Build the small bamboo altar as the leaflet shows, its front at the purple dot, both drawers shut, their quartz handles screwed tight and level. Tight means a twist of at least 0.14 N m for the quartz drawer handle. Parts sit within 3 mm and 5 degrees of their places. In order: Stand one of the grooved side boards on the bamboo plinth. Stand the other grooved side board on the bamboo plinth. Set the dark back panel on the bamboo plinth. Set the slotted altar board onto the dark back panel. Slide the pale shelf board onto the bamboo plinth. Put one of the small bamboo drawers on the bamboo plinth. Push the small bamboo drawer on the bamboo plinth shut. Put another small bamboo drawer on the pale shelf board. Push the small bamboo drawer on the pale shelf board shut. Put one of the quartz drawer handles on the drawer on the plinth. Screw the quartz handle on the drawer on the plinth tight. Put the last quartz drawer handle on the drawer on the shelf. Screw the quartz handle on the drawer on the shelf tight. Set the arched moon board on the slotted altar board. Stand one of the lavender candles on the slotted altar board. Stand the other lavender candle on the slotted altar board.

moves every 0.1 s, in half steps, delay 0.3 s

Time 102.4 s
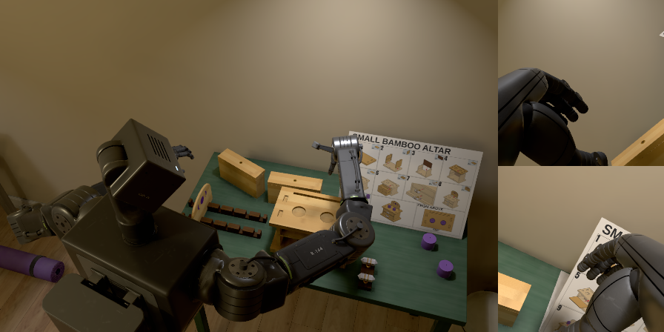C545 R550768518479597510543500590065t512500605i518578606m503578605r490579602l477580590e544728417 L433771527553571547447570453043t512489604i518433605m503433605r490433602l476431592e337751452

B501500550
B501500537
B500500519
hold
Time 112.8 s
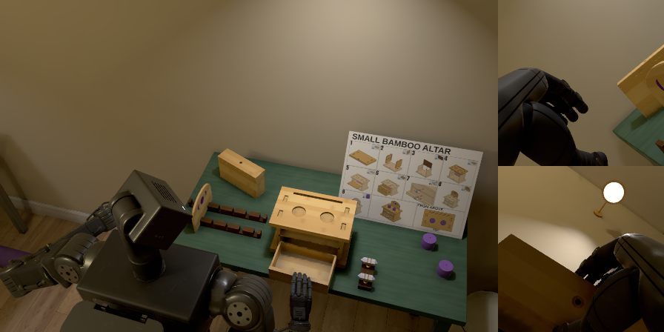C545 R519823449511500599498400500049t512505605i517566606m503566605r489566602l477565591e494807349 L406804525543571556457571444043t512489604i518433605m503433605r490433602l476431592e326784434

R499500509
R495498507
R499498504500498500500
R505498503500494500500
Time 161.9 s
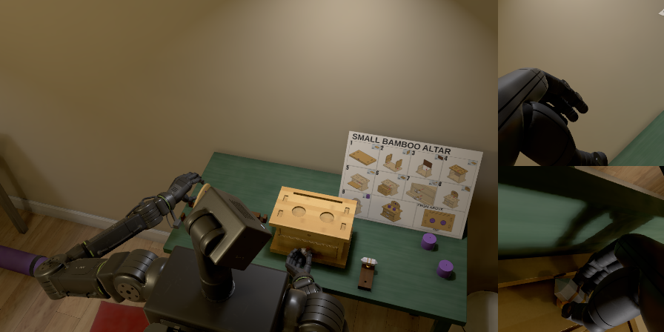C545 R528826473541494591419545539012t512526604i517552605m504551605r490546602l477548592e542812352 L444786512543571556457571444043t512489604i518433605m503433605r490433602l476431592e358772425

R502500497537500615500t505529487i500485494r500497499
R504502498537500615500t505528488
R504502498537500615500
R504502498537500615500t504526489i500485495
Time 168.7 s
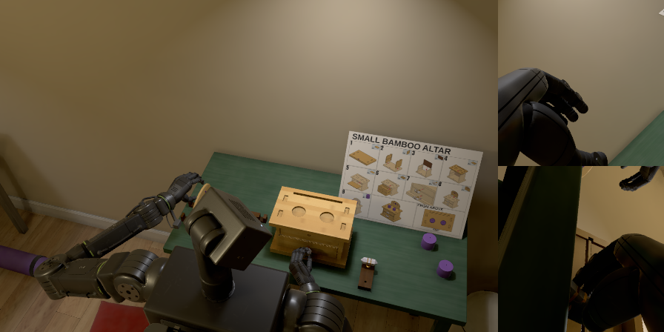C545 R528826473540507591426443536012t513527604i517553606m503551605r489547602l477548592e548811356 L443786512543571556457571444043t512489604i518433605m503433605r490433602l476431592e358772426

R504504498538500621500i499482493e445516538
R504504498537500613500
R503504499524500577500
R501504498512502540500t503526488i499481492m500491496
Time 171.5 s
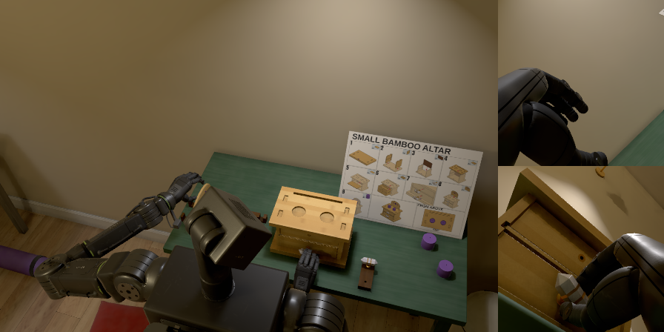C545 R528826471530512595509401510021t515524604i513558605m503556604r489550602l477553592e536815363 L443787512543571556457570444043t512489604i518433605m503433605r490433602l476431592e358772425

R496500488469500404500i503499500
R499500494463498385500
R498500496462498379500i501499500e550478462
R499500497461498376500
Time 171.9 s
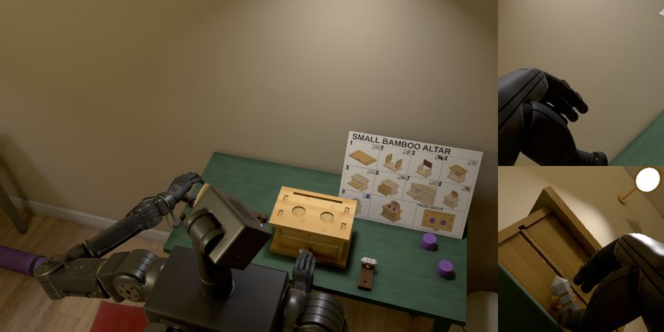C545 R526826467536512593465410525027t513519604i517560605m503559605r489560602l477561592e541813356 L443787512543571556457571444043t512489604i518433605m503433605r490433602l476431592e358772425

R499500497461498376500
R499500497461500376500
R501500498461500376500
R502500497461500376500
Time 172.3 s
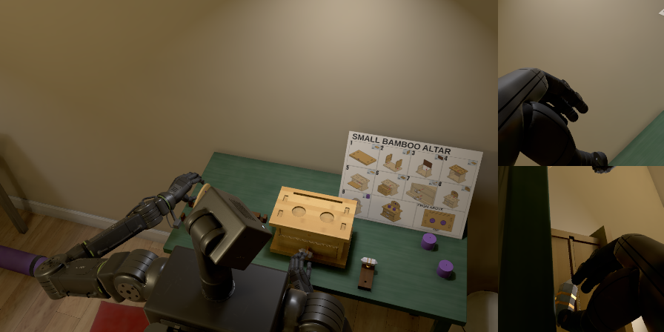C545 R526826467541504591415467540027t513519604i518559605m503559605r489560602l477561592e547810350 L443786512543571556457571444043t512489604i518433605m503433605r490433602l476431592e358772425

R504500498458500377500t499500500
R504500498460500378500e441514505
R504500498460502378500
R504500498460502378500e455514527
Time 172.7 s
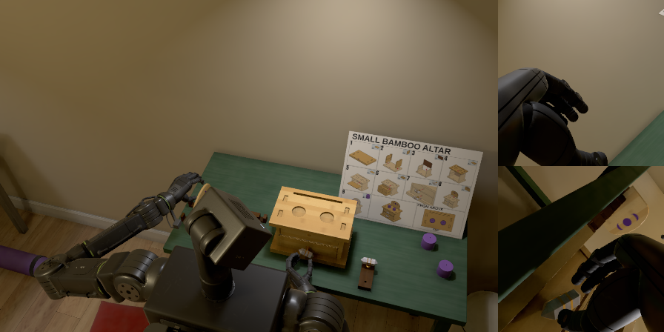C545 R526826467541495591415536540027t513519604i518559605m503559605r489560602l477561592e540810346 L443786512543571556457571444043t512489604i518433605m503433605r490433602l476431592e358772425

R503500499461502384500e477514537
R507498507470502409500
R509498518480502440500
R509498526490502472500
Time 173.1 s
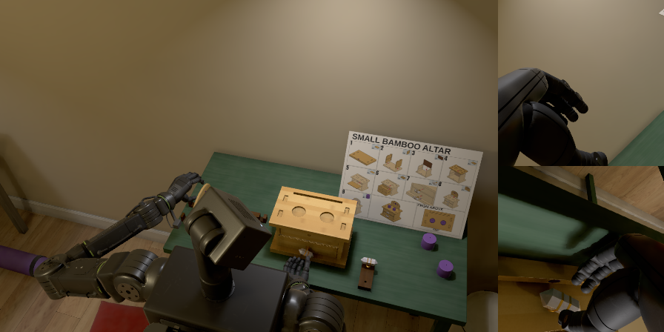C545 R526826467533488594474594521027t512519604i518559605m503559605r489560602l477561592e533813350 L443786512543571556457571444043t512489604i518433605m503433605r490433602l476431592e358772425

R509500526t500502500i500498500m500498500r501498500l500498500e514506536
R508502520t500508500i500493500m500495500r501492500l500492500
R507502515t500510500i500490500m500495500r500490500l500490500
R504500505502500504500t500506500i500496500m500495500r500495500l500495500
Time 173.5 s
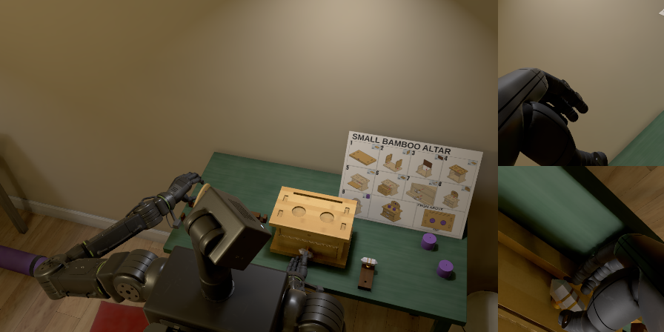C545 R528826472532488594492599515024t512520604i518558605m503556605r489559602l477560592e533815357 L443787512543571556457571444043t512489604i518433605m503433605r490433602l476431592e358772425

R502498501503500507500t500500499r500495500l500496500
R500498500504500512500t501512496i500494498m500498499l500497500
R500498500509500523500t503524491i499487496m500496498r500497500
R500500500519498554500t504531486i499483493m501493496
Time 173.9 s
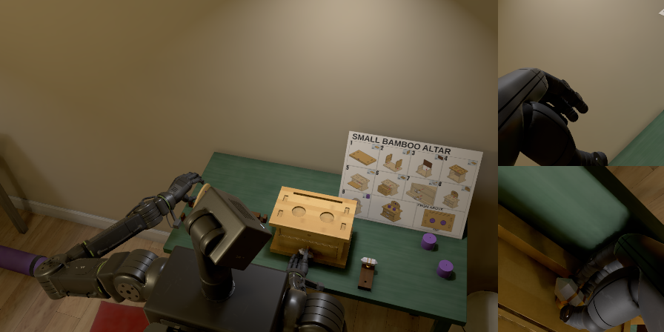C545 R528826473532488594490598516017t512523605i518554606m503551605r490551602l477552592e534815359 L443786512543571556457571444043t512489604i518433605m503433605r490433602l476431592e358772426

R498500499528498587500
R498500499536498610500t504530486i500483493m501492496r500498500l500499500
R498500499538500618500i500484494m500492497
R499500497538500621500r501496498
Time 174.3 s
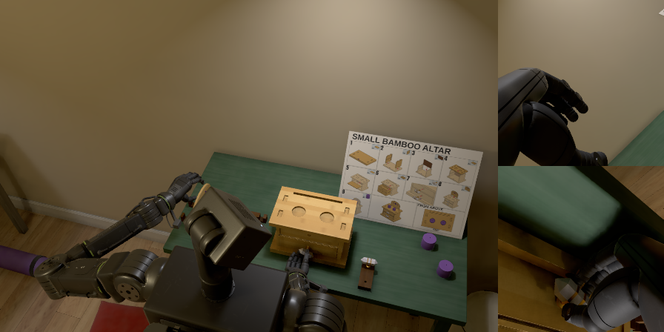C545 R528826473535489593463590525013t512526604i517552605m504551604r489548602l477549592e537814356 L443786512543571556457571444043t512489604i518433605m503433605r490433602l476431592e358772426

R501498498538500621500r501495498
R501498498538500621500
R502500497539500619500
R504500498539500619500e534494521
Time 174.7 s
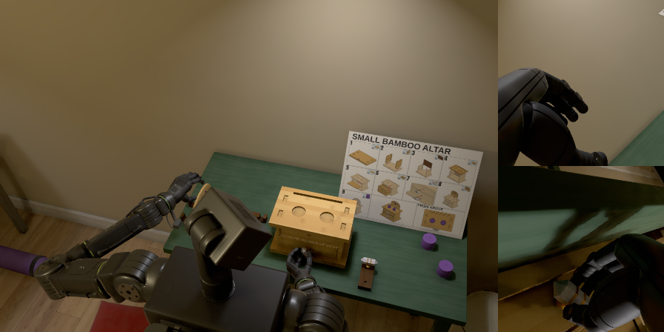C545 R528826473542497591412526541013t511526604i519551605m504551605r490548602l477548592e543812352 L443786512543571556457571444043t512489604i518433605m503433605r490433602l476431592e358772426

R504502498539500619500t507530486m500491496r500496498
R504502498538500621500
R504502498537500620500
R504502498538500618500
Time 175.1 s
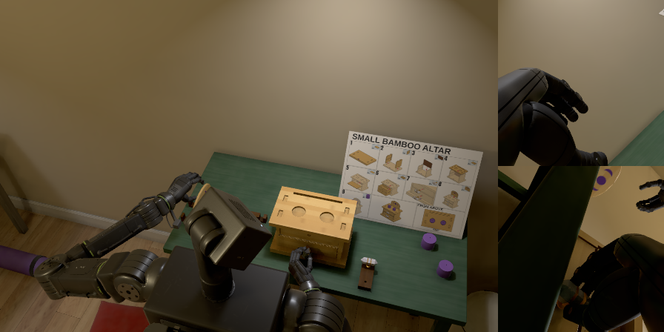C545 R528826473541505591417460539013t511526604i519552605m503551605r490548602l477548592e548811355 L443786512543571556457571444043t512489604i518433605m503433605r490433602l476431592e358772425

R504504498539500619500
R504504498539500619500i498482493
R504504498536500614500
R503504499525500580500
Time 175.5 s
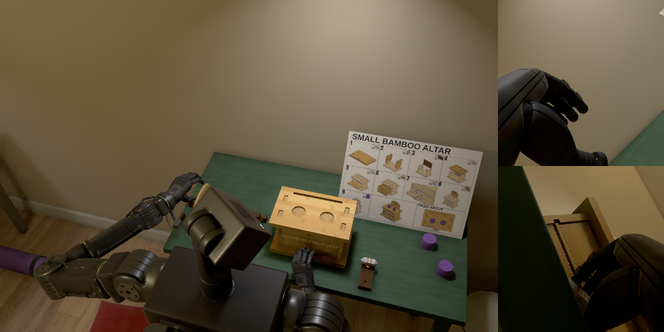C545 R528826473533511594477405520012t513527604i519553605m503552605r489547602l477548592e543813361 L443786512543571556457571444043t512489604i518433605m503433605r490433602l476431592e358772425

Rt505528487i498480492
R501504498
hold
hold
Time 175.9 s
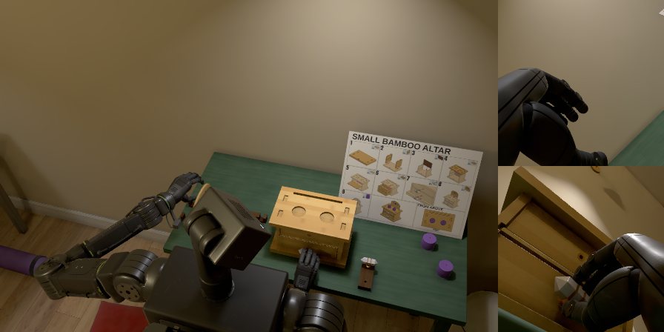C545 R528826473528511595519402506012t513528604i519554606m503552605r489547601l477548592e534815365 L443786512543571556457571444043t512489604i518433605m503433605r490433602l476431592e358772426

R501500498500500500500
hold
Rt503527487i499479491
hold
R501500498500500500500
hold
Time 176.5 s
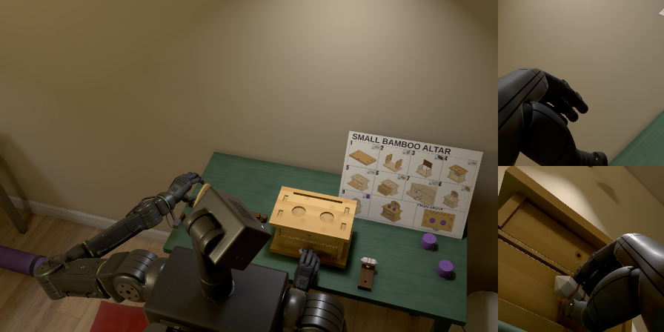C545 R528826473528511595520402505012t514528604i518554606m503552605r489546601l477548592e534815365 L443787512543571556457571444043t512489604i518433605m503433605r490433602l476431592e358772425

R498500499
Ri493480491r501499500
Rt503527488
R498502499498500496500t501514496i498490497m501495498r500499500
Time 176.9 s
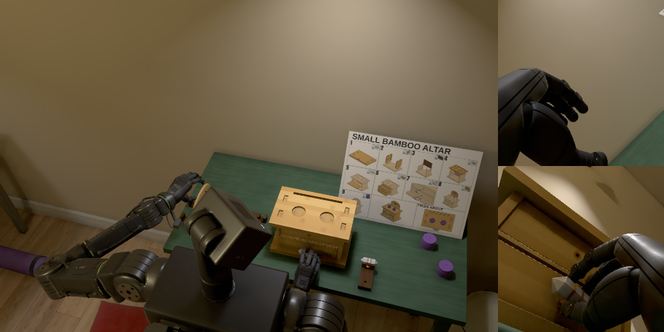C545 R529826473528511595520402505012t514527604i523552605m503552605r489546601l477548592e534815365 L443786512543571556457571444043t512489604i518433605m503433605r490433602l476431592e358772426

R501502498496500492500t500499500i508499500m500501500r499500500
R499504497494500488500i508500500m500502500r499501500l500501500
R497504498493500485500t499498500i504500500m500502500r500502500l500502500
R494502491494500484500t499498500i502500500m500502500r500503500l500503500
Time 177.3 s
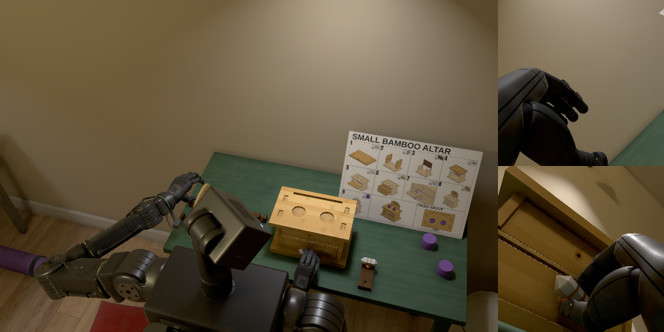C545 R529826473529511595518402506014t515526604i519554606m503552605r489546601l477548592e534815365 L443786512543571556457571444043t512489604i518433605m503433605r490433602l476431592e358772426

R494502481495498487500t500496500i502501499m500503500r500504500l500504500
R490500472494498481500t499494500i499504499m500505500r500508500l501508500
R490500469490500472500i497503499r500511500l500507500
R492500473482500444500i494502499m500502500r500508500l500507500
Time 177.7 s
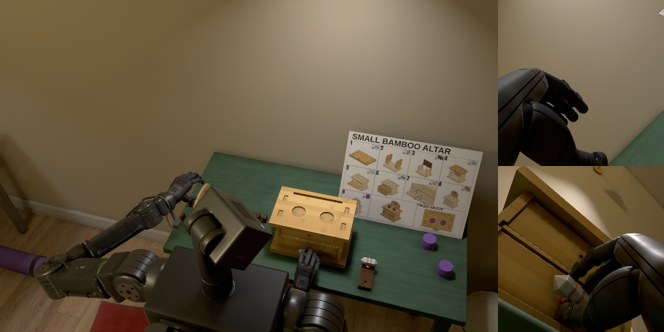C545 R528826472530512595509401510020t514524604i524558606m503556605r489549602l477551592e536815363 L443787512543571556457570444043t512489604i518433605m503433605r490433602l476431592e358772425

R494500484474500414500i496499500l499505500
R497500491465500391500i497499500
R499500494462500379500
R499500497461498376500i499499500
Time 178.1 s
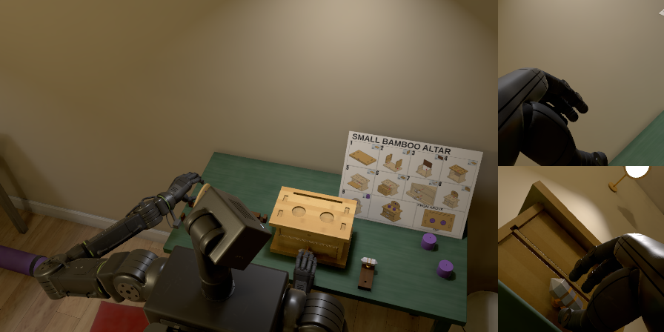C545 R526826468532512594487402517028t513519604i520561605m503560605r489559602l477559592e540813357 L443786512543571556457571444043t512489604i518433605m503433605r490433602l476431592e358772425

R501500498461498376500
R501500498461498376500
R501500498461500376500
R502500497461500376500
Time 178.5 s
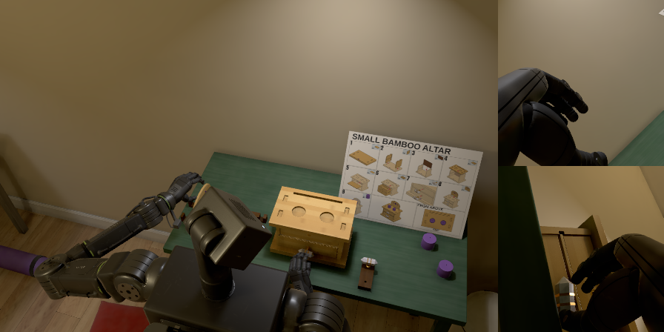C545 R526826467540507591427442536028t513519604i518559605m503560605r489559602l477562592e546810350 L443786512543571556457571444043t512489604i518433605m503433605r490433602l476431592e358772425

R502500497461500376500e454508490
R504500498460500378500
R502500497460502378500
R504500498460502378500
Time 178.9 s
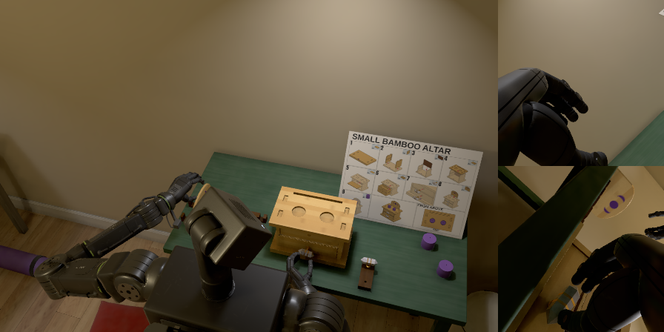C545 R526826467541496591413528541028t513519604i518559605m503560605r489559602l477562592e542810346 L443786512543571556457571444043t512489604i518433605m503433605r490433602l476431592e358772425

R504500498460502378500
R507498505466502397500e488514543
R507498515477502428500e504512547
R510498524487502459500
